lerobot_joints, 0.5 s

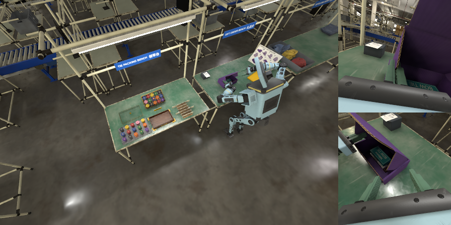R joints 129 61 -109 123 71 -35 8, 527 -167 991, 52 53 -67, 83 -51 24, 73. L joints 73 32 -84 113 -40 -82 94, 570 117 918, 100 5 0, 5 -100 3, 2. Torso joints 415. Base. Camera -491 1517 2548, 48 -19 -85, -43 -90 -4
{"right_j1.pos": 128.7, "right_j2.pos": 60.6, "right_j3.pos": -108.7, "right_j4.pos": 122.7, "right_j5.pos": 71.5, "right_j6.pos": -35.2, "right_j7.pos": 8.0, "right_grip.pos": 67, "left_j1.pos": 73.3, "left_j2.pos": 32.1, "left_j3.pos": -83.9, "left_j4.pos": 112.5, "left_j5.pos": -39.7, "left_j6.pos": -81.8, "left_j7.pos": 94.2, "left_grip.pos": 2, "t1.pos": 415.4, "forward.pos": 0.0, "left.pos": 0.0, "turn_left.pos": 0.0}

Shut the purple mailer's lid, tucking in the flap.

{"right_j1.pos": 137.3, "right_j2.pos": 48.5, "right_j3.pos": -105.5, "right_j4.pos": 106.4, "right_j5.pos": 107.9, "right_j6.pos": -56.1, "right_j7.pos": -23.3, "right_grip.pos": 67, "left_j1.pos": 73.1, "left_j2.pos": 32.2, "left_j3.pos": -83.9, "left_j4.pos": 112.2, "left_j5.pos": -39.4, "left_j6.pos": -81.6, "left_j7.pos": 94.6, "left_grip.pos": 0, "t1.pos": 416.6, "forward.pos": 0.0, "left.pos": 0.1, "turn_left.pos": 0.0}
